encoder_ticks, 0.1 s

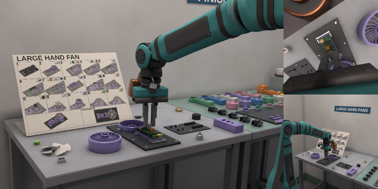R joints -29 -8 119 0 69 20, 491 235 60, 0 0 -100, -15 99 0, 15. Camera -556 429 373, 97 -15 -20, -15 -99 2
1721,1953,3400,2047,2837,2279,15

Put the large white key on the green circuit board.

1721,1954,3404,2047,2832,2279,11
